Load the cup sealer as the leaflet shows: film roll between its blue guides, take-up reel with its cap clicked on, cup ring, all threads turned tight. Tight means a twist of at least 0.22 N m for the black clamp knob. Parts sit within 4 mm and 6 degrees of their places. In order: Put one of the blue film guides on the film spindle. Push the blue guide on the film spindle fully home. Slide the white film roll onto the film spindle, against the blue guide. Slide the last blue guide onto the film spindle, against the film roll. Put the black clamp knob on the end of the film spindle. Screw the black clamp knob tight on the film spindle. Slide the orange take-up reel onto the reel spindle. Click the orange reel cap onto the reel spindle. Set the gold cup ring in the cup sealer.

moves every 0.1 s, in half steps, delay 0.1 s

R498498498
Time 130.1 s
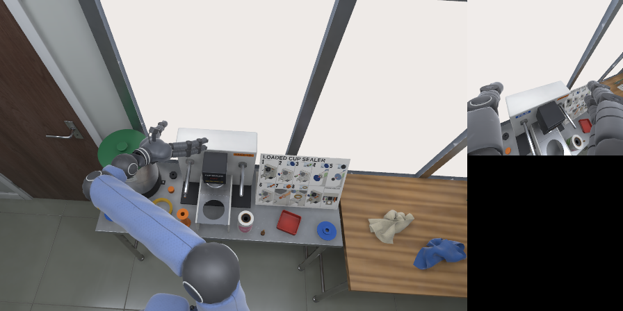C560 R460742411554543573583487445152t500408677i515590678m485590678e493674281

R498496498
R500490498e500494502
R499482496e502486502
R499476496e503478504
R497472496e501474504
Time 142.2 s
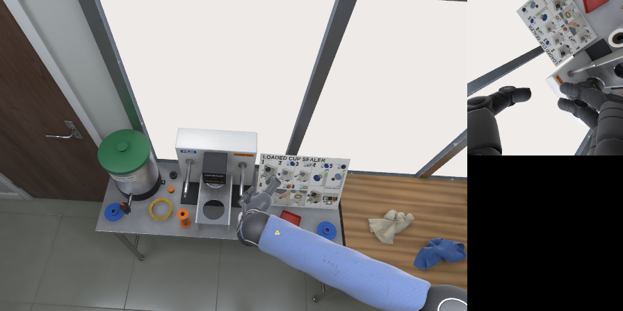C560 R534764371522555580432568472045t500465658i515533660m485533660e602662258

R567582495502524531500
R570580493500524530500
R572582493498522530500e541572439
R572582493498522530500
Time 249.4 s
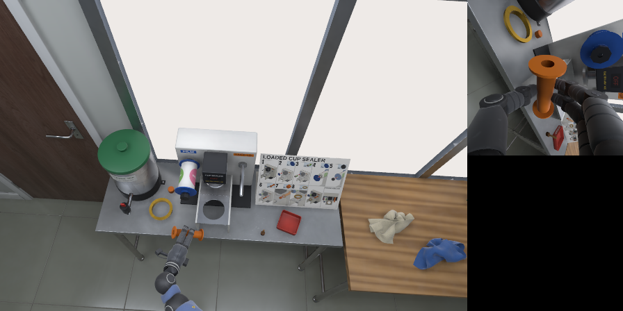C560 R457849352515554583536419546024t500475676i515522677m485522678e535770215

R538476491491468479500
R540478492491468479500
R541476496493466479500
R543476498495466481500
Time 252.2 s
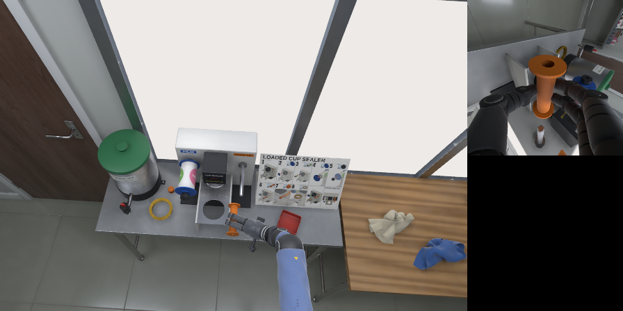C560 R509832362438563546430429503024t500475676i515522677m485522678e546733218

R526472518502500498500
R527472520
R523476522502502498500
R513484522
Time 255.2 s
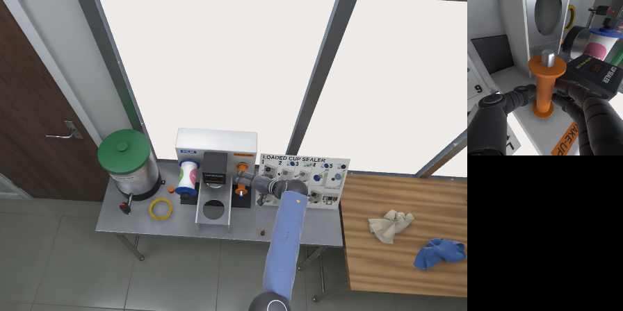C560 R519826408439563548429429502028t500473676i515524678m485523678e529743265

R518458476498504500500t500491500i500510500m500511500
R516442472496508499500
R496426471494516499500e533476450
R469414477492524499500
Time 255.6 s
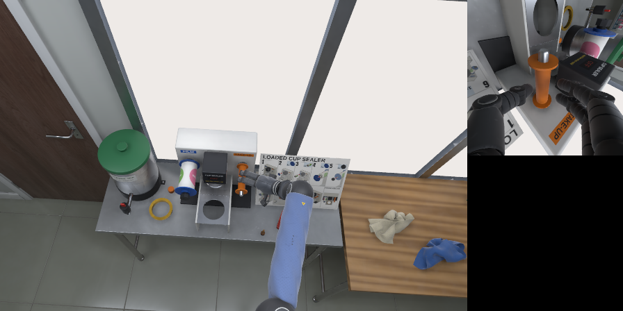C560 R523819405440564549429429506046t500464677i515533678m485533678e533740259

R446406482490530497500
R433404486490534497500
R423410489490536499500
R418420492490536499500
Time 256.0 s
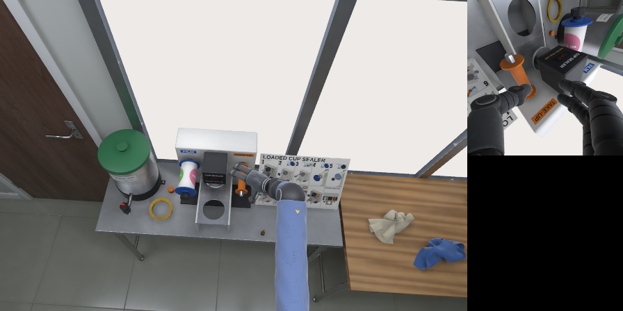C560 R513801401453569555431432526049t500463676i515535678m485535678e541734243

R409428499490536499500
R402438504490536501500
R394456507488534500500e486500544
R391470511488530498500
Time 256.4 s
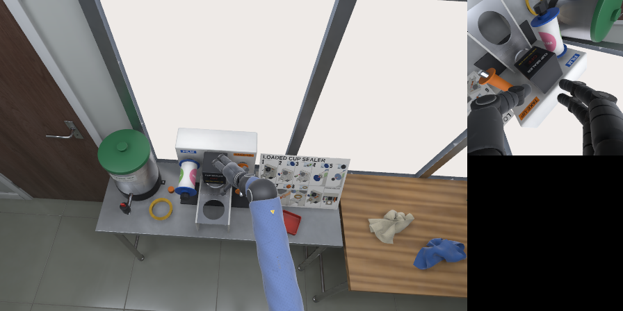C560 R495786401470574561441436548049t500463676i515535678m485535678e541732242

R387486516488528498500
R386504520488528498500
R392520523486526498500
R398534524486522498500
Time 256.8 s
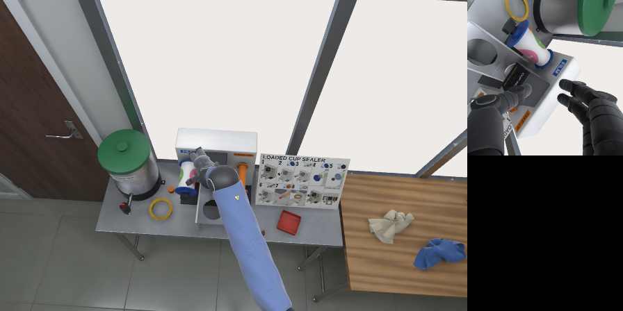C560 R473783405484579559453441566049t500463676i515535678m485535678e535735259

R404550525486518498500
R410560523484516498500e441506591
R418570523484514498500e444496583
R426572524484512498500e442492579
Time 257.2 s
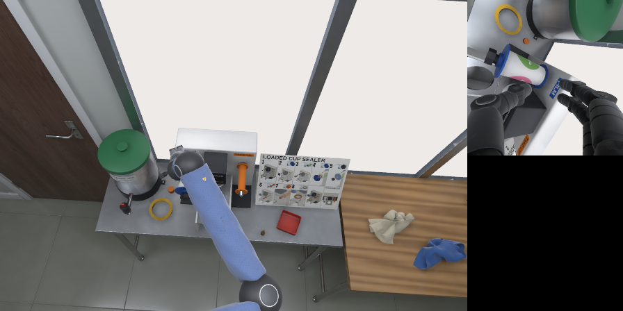C560 R453794410493585552463449578050t500463676i515535678m485535678e522739279

R432584521484508500500e441500570
R442586522484508500500e438512566
R453594518482508499500e437526558
R459596516482506499500e437512558
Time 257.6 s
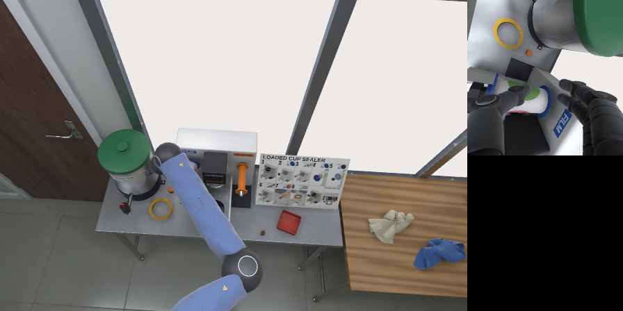C560 R439813415497591542469459586050t500463676i515535678m485535678e509739295

R467600516480506501500e438510554
R474600514480504501500e434524549
R478606511480504501500e429540544
R480604511482502501500e425542542
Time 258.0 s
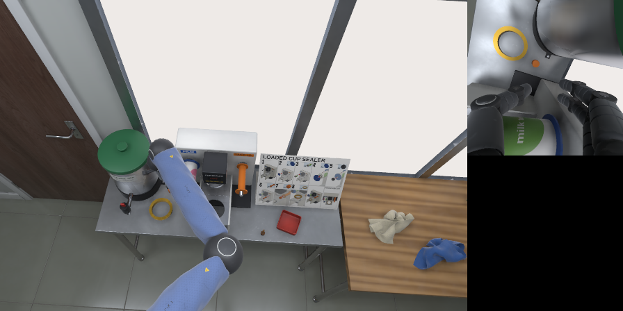C560 R432835419498596527473473592050t500463676i515535678m485535678e495742306

R484602510482502501500
R489596507482500501500
R491586505486500502500
R493570503490500501500
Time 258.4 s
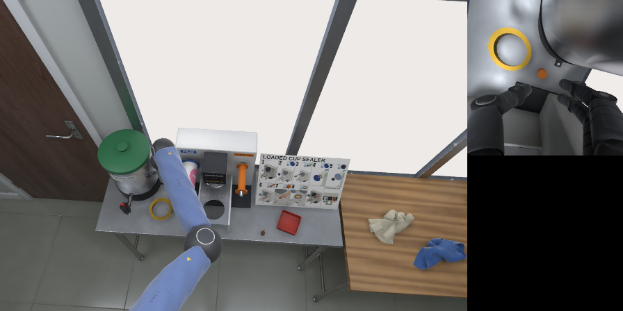C560 R429858421497599513474487596050t500463676i515535678m485535678e480751315

R496548499494500501500
R498526498
R500508498
hold
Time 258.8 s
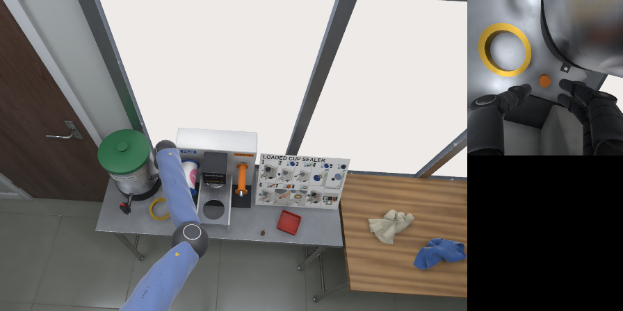C560 R429870422495600507474492596050t500463676i515535678m485535678e471755318

hold
R496506497t500504500i500497500m500496500
R496520499i500498500m500497500
R496534499t500503500i500498500m500497500
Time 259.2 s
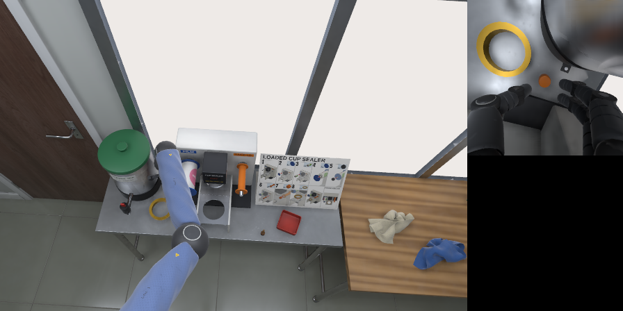C560 R429871422495600507474492596049t500464676i515535678m485535678e471756318

R496542499t500504499i500497500m500497499
R499542496t500509498i500493499m500493499
R499536496t500501500i500499500m500499500
R498522498t500497501m500501501
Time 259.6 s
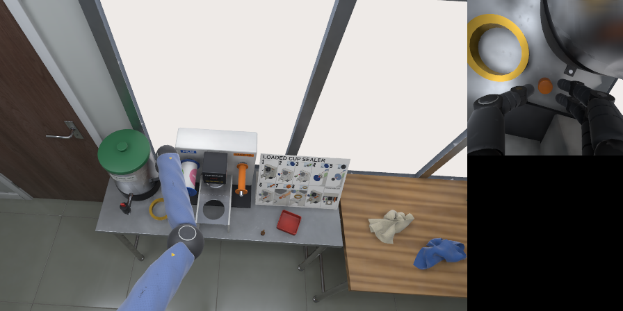C560 R428880422495600507474492596038t500470676i515531678m485530677e467760318

R496512497m500503501
hold
hold
R500496498
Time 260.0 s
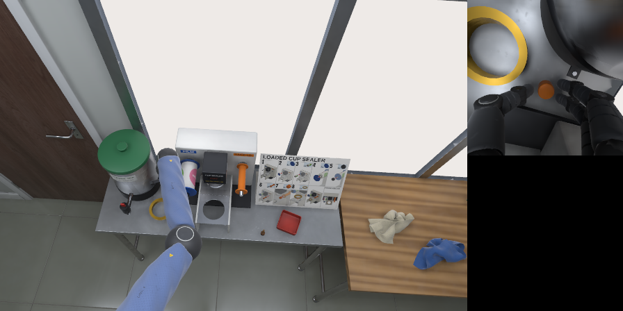C560 R428884422495600507474492596041t500467677i515531678m485531678e465762318

hold
hold
hold
Rt500505500i500496501m500495500
hold
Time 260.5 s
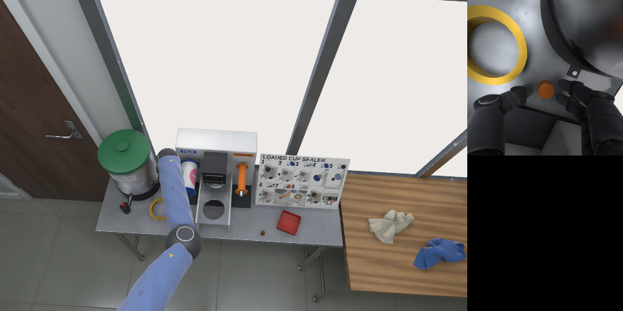C560 R428884422495600507474492596041t500467677i515531678m485531678e465762318

Rt500505500i500496500m500495500
Rt500505500i500494500m500495500
Rt500505500i500494500m500495500
Rt500505500m500495500
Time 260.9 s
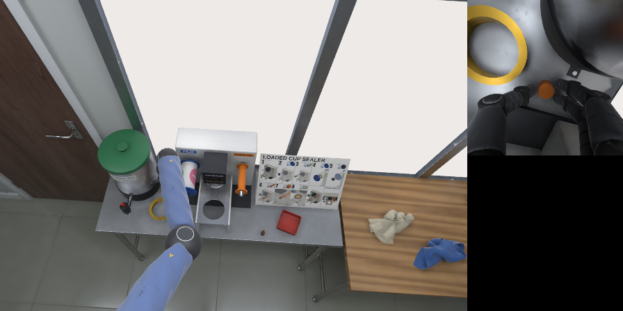C560 R428884422495600507474492596029t500474677i515526678m485525678e465762318

Rt500505500i500494500m500495500
Rt500499500i500499500m500498500
Rt500505498i500495498m500495498
Rt500512496i500491497m500491497
Rt500517494i500488496m500489496
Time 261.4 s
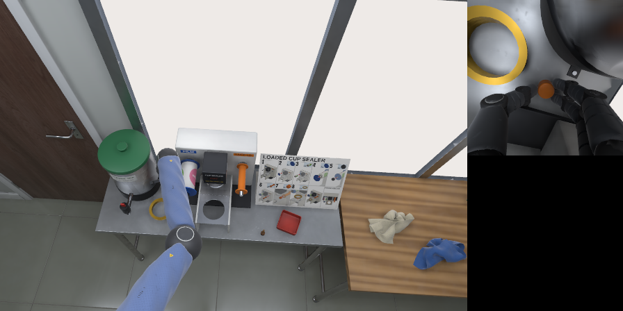C560 R428884422495600507474492596024t500475677i515523679m485521678e465762318

hold
R496492497t500516494i500487496m500488496
R497484495
R495472489504502499500e521490495
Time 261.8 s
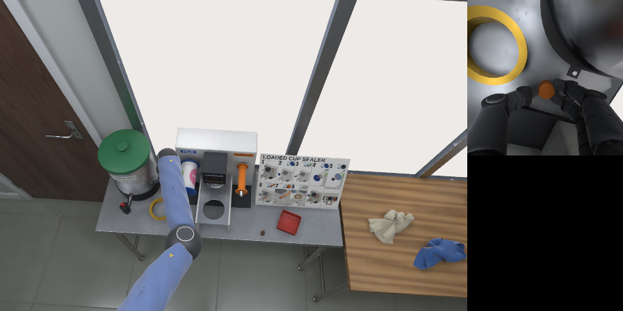C560 R428884422495600507474492596021t500478676i515522678m485521678e465762318

R489456476510504499500e556490476
R482446459518506503500e584508449
R479444447522508503500e592536424
R477446438526510504500e585556411
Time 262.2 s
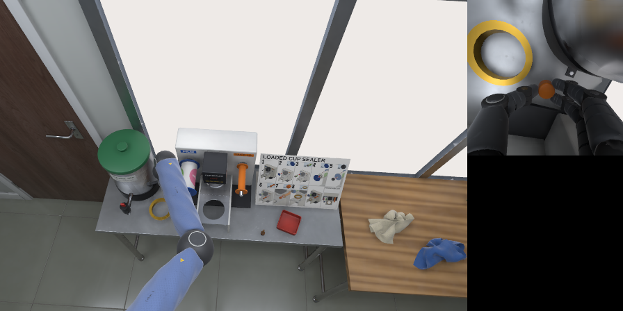C560 R426876418496599515477485596021t500478676i515522678m485521678e478761311

R477440436530512504500e586546405
R479434432534512505500
R484432429535514507500
R488430426535514509500
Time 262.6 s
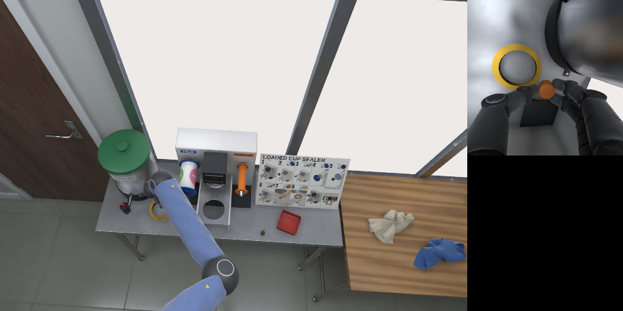C560 R422863405496593536485464592021t500478676i515522678m485520678e498769292

R499430425535514509500
R508430428535514511500
R520432432535514513500e580480390
R531434436535516513500e579472386
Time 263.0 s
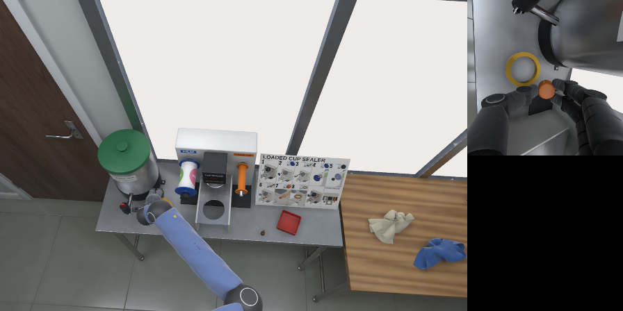C560 R422848390495581559498441581021t500478676i515522678m485520678e515769271

R545438440535516513500e576468381
R554440445534514515500e570462381
R569444453532514517500
R585448460532514517500
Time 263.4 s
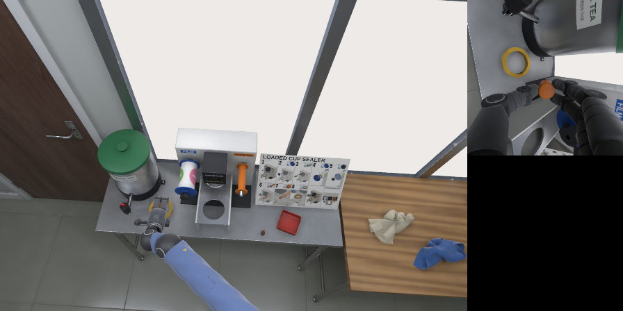C560 R431834378496564576513425564021t500478676i515522678m485520678e530762248

R596454465532514517500
R603462472532514519500
R608470481530514518500
R611478488528512518500e523458441
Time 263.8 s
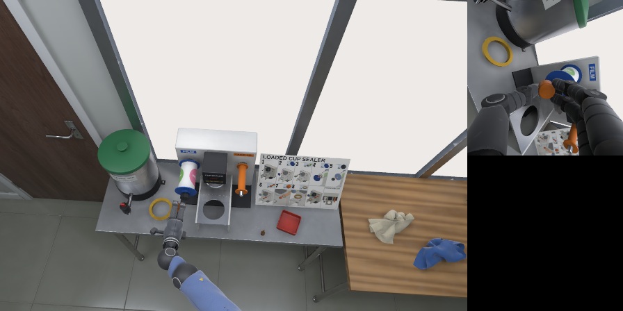C560 R451824371497547588530416546021t500478676i515522678m485520678e540752227

R614484494528512518500e519460452
R615490498526512518500
R615498500525512520500
R613504504527510520500
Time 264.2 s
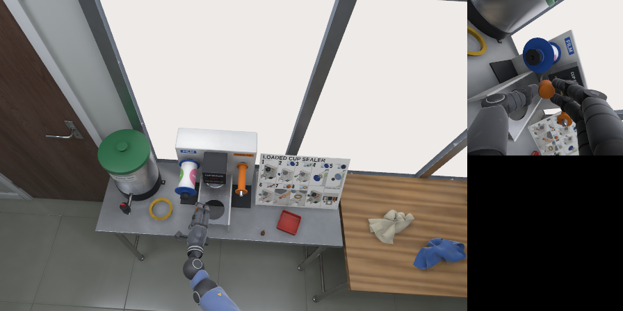C560 R475820370500530595545415527021t500478676i515522678m485520678e544744216

R610510508527510520500
R607516511529510520500
R597522512531510521500
R585526512531510521500e477566517
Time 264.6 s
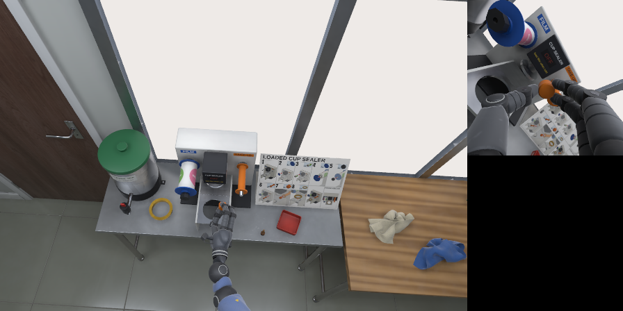C560 R499822372503512599560420508021t500478676i515522678m485520678e544746213

R563522509526510516500e477562521
R542514506519508511500
R520508503511506506500
R506502501
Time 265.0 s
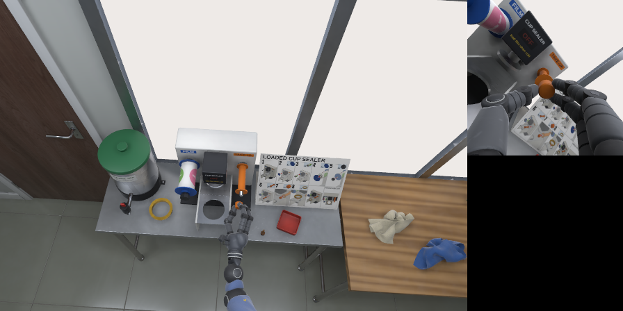C560 R514827374508495600569428490021t500478676i515522678m485520678e540757216

hold
R498496498
hold
R497498504t500520492i500484494m500485495
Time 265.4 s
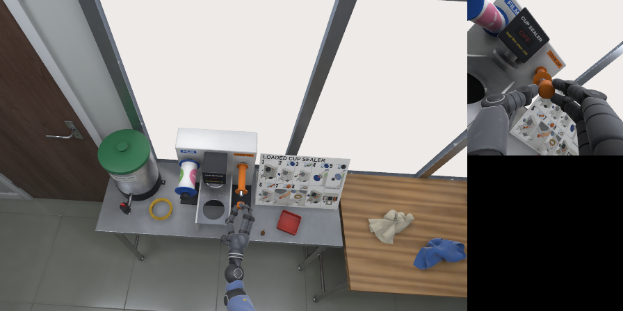C560 R515828374510492599570429488021t500478676i515522678m485520678e539759216

R498500512
R499500522
R500500528498502500500
R500500528
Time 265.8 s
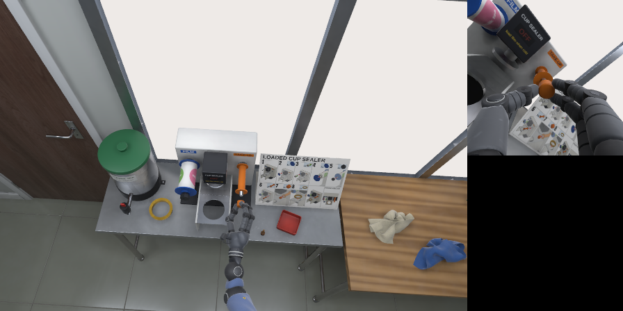C560 R515828377510492599570429488020t500478676i515521678m485520678e538761218

R499498522
R498496516
R498496514
R498496516
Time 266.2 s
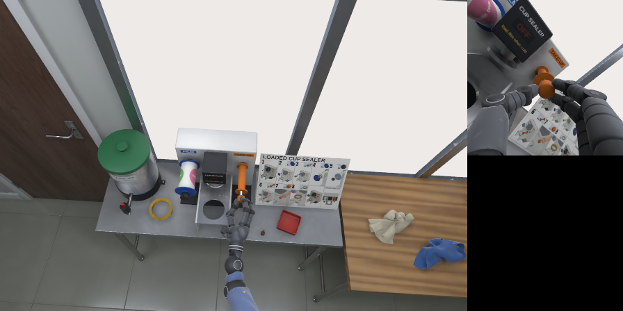C560 R515829383511493599569429488020t500478676i515521678m485520678e537763220

R499496518
R499496518
R500496516
R498496514
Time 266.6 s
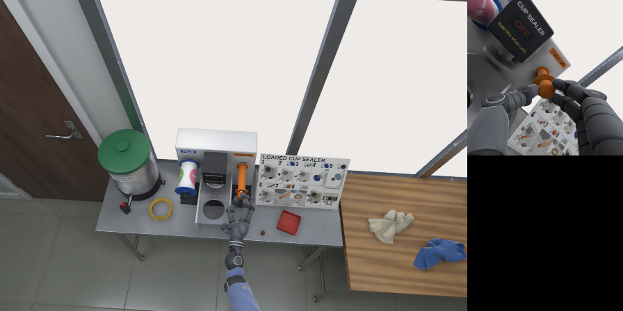C560 R516829387510493599569429488020t500478676i515521678m485520678e536765222

R498496514
R499496520
R501494524
R500496526
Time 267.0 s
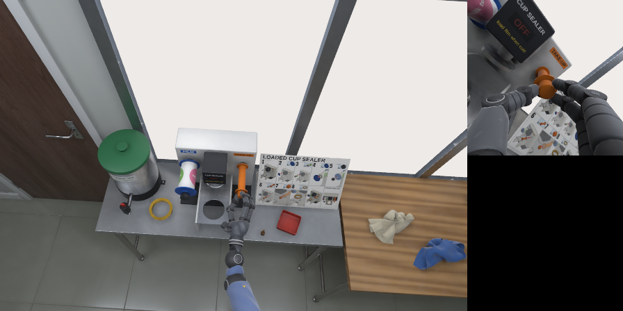C560 R516829388510493599569429488020t500479676i515522678m485520678e535766223

R502494527
R502494527
hold
R502494527500500500500
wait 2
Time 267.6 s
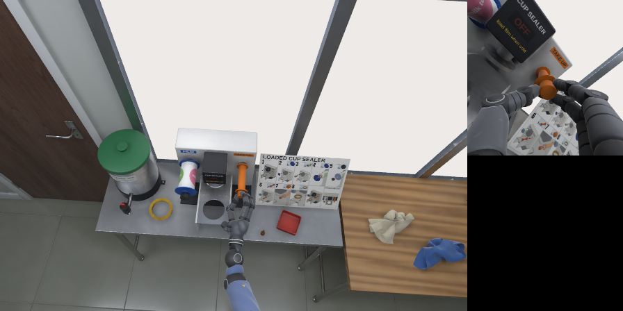C560 R515829389510493599570429488019t500480675i515523677m485521678e535766224

R501494520
R500494514
R499494508e501496506
R498496502
R496496499
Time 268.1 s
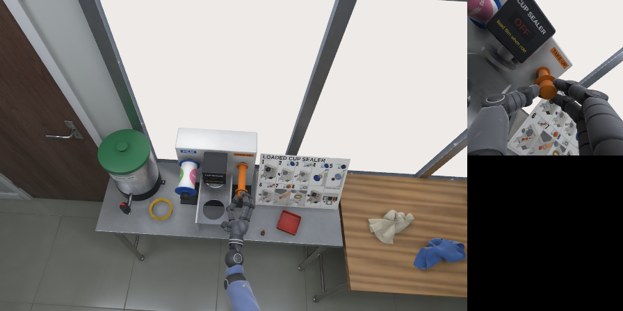C560 R515829388510494599570429488020t500480675i515523678m485522678e535766224

R495496495
hold
R497496495
hold
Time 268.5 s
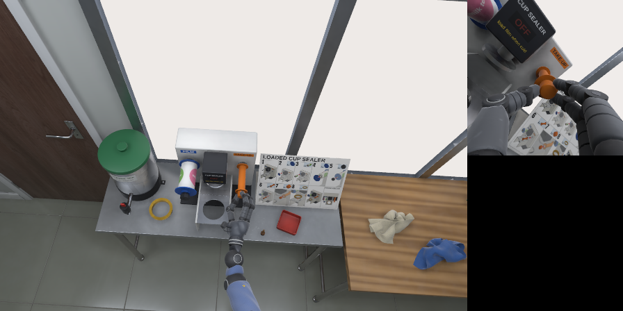C560 R515829388510494599570429488020t500480675i515524678m485522678e536765223

hold
R496496497t500512495i500488496m500489496
Rt500503499i500497499m500497499
R496496497t500499500i500501500m500501500
Rt500498500i500502500m500502500
Rt500497500i500503500m500503500
Rt500495500i500505500m500506500
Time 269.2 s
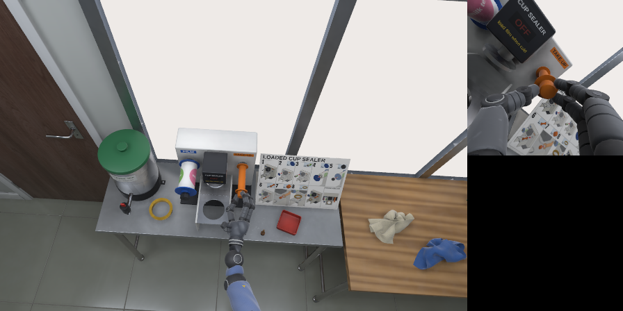C560 R515829388510494599570429488025t500478676i515526678m485524679e536765223

Rt500491500i500508499m500509499
Rt500492501i500505500m500507500
Rt500494501i500502500m500503500
hold
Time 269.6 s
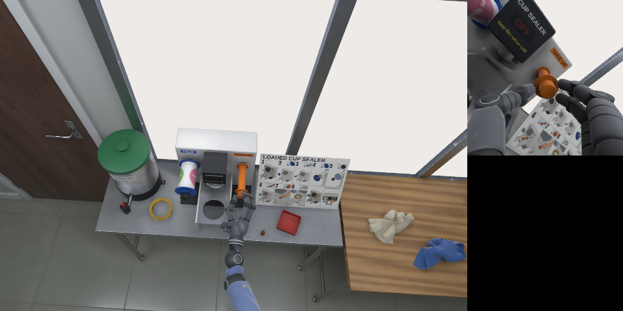C560 R515829388510493599570429488041t500468676i515532678m485532678e536765223

Rt500495501i500503500m500503500
R498496488t500487500i500512500m500512500
R495496475t500479500i500520500m500520500
R486498460498502502500t500475500i500525500m500525500
R471502449495506503500t500474500i500527500m500527500
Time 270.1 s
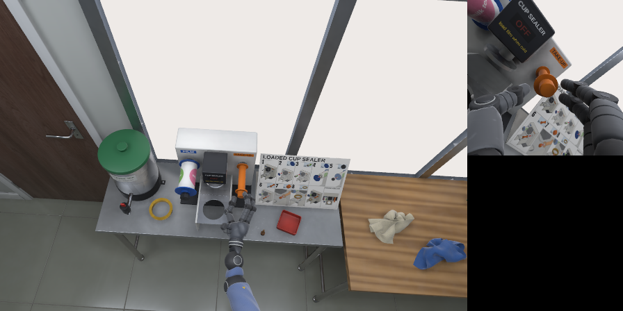C560 R515829386510494599570429488063t500456677i515542678m485542679e536764222

R447506450493512507500t500478499i500525499m500526499
R421512456489518508500t500483499i500517499e490522499
R404518466486522512500e480540511
R395522473486524514500t500495500e469560520
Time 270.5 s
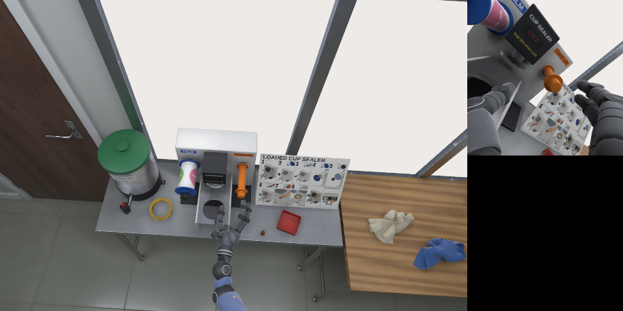C560 R505831376519500598572432487121t500428677i515572678m485572678e537765218

R392524480486522514500
R393526487486520514500i500501500
R394530493486520514500
R393532497488518514500e430592540
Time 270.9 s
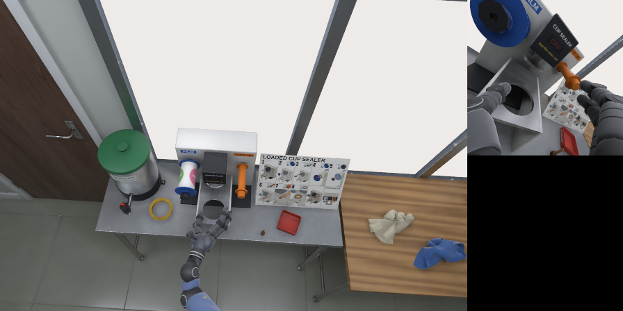C560 R484837371533514593576438482129t500423676i515575678m485575678e528779223

R394532505490516517500e423588546
R397534512490514517500e419586545
R399538514489512519500e417580543
R401540516491510519500e417572541
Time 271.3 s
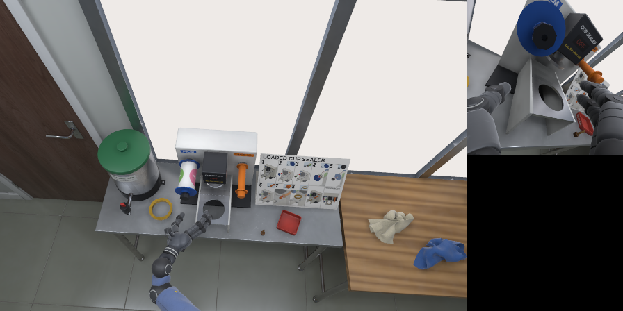C560 R462845372541526587581445478130t500423676i515575678m485575678e512799232

R402542518493510521500e420560537
R404544519493508523500e426552534
R406544521492506525500e438542525
R410546521492504529500e449534517
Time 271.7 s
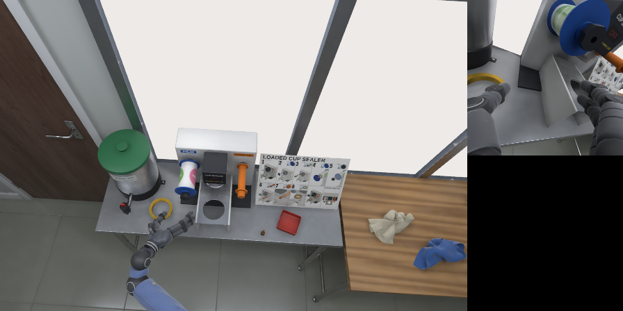C560 R441856376542538583587457476130t500423676i515575678m485575678e494813240

R412546520493502533500e461526505
R417550516493500533500e471524490
R429546514493498531500e479522477
R444542512494496527500e484522467
